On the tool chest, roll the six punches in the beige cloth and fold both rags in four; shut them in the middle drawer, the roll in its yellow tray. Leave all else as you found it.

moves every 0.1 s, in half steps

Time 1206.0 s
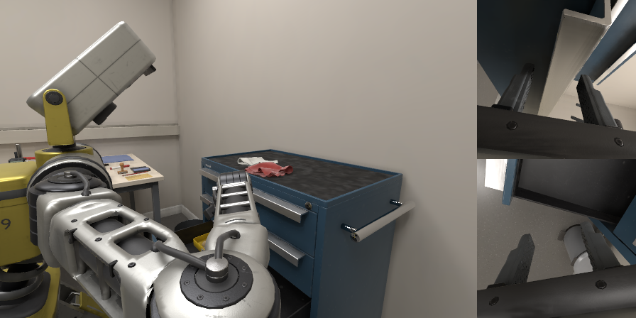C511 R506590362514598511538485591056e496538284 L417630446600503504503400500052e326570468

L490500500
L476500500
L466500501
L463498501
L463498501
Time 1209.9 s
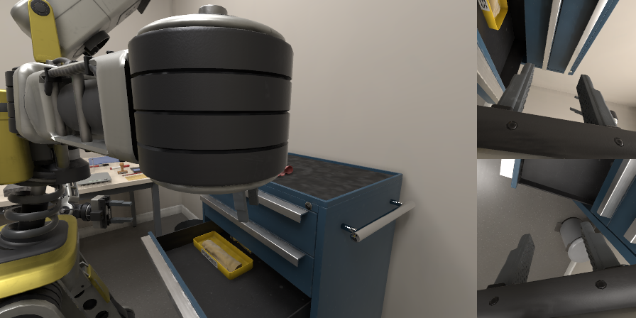C511 R506552362514598511538485591056e496500284 L400591446600503504503400500052e324525470

hold
hold
hold
hold
B501500500
B510500500
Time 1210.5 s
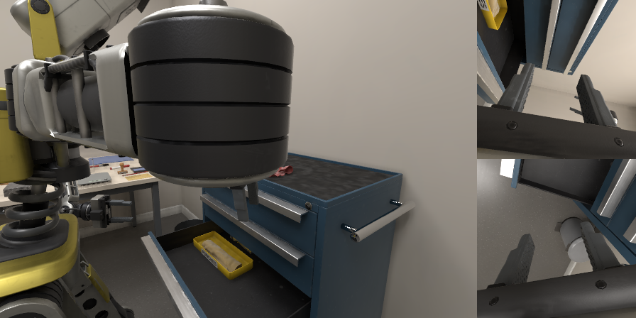C511 R506552363514598511538485591056e496499284 L401591447600503504503400500052e324525469

B524500500
B537500500
B540500500
B533500500
B517500500
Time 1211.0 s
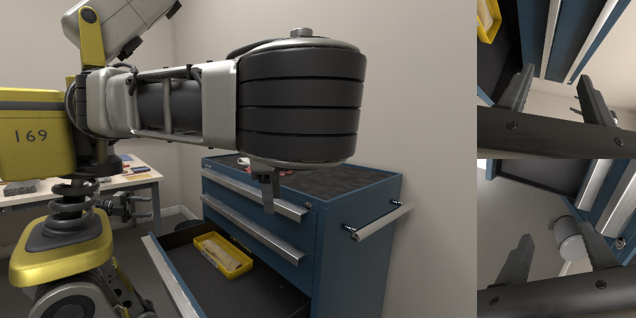C511 R521552373514598511538485591056e510499294 L416591457600504504504400501052e338525479

hold
hold
hold
hold
hold
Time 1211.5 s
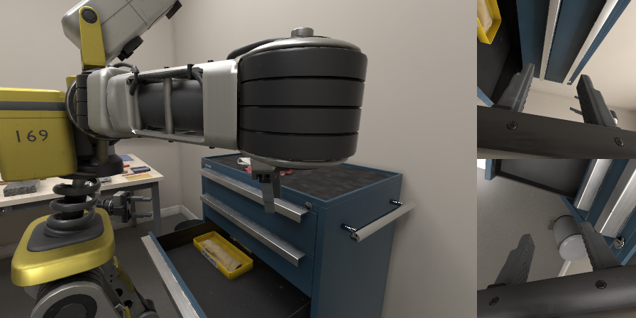C511 R520552372514598511538485591056e511499294 L415591456600503504503400500052e339525479

hold
L530506513505506511503
L561514527512510521500
L574514534515512525500
L571514532513512526500
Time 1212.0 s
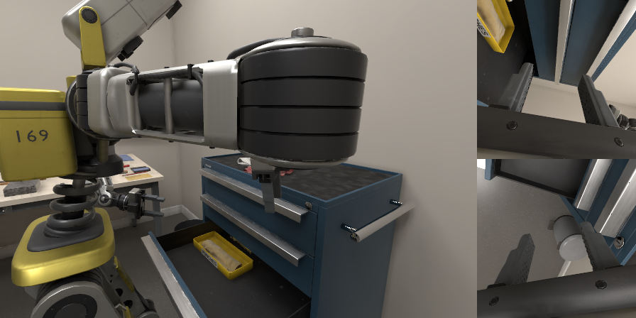C511 R520552372514598511538485591056e511499294 L427593462598518498517402492055e341523483

L571514532515512527500
L569516533515512527500
L568516532513512526500
L568516532513512526500
L568516535515512525500
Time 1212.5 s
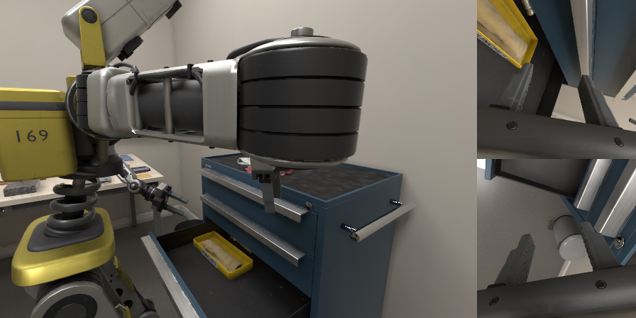C511 R520552372514598511538485591056e511499294 L447598471591542491538411475055e346523487

L564514530515512525500
L545502512511512522500
L512490501509510518500
L491488503509508518500
L494486505511508520500
